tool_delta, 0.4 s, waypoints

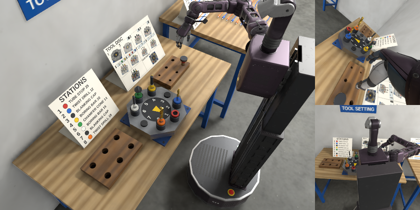R 158 946 1184, 0 100 0, -66 0 -75, 67, tips 13 -1 104, 20 79 106, 5 79 105, -8 34 55, -18 33 50. Base. Camera 1997, 1 79 61, 100 -1 0

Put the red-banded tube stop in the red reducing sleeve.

R469434553500500506499t500499500i501501500m500500500r500500500l500500499 B500500500
